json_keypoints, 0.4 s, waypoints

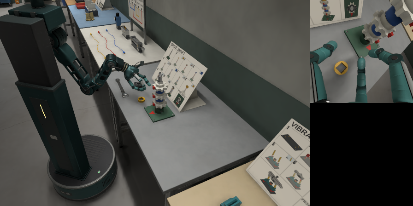R 110 -502 112, -26 -71 -66, -96 26 10, 50, tips 0 -67 153, 24 14 153, -4 2 150. Base. Camera -900 -857 839, 76 21 -62, 27 -96 1
{"arm": {"points": [140.9, -416.8, 191.1, 143.2, -511.0, 109.0, 76.2, -492.9, 116.0], "thumb": [0.0, -67.4, 152.5], "index": [23.8, 13.8, 152.6], "middle": [-4.0, 2.3, 149.9]}, "base": [0.0, 0.0, 0.000]}

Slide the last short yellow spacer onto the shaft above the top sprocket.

{"arm": {"points": [117.5, -385.7, 153.9, 140.6, -477.7, 72.6, 71.5, -473.9, 78.3], "thumb": [0.0, -68.3, 152.7], "index": [24.0, 13.9, 152.6], "middle": [-4.3, 2.5, 149.9]}, "base": [0.3, 0.0, 0.000]}
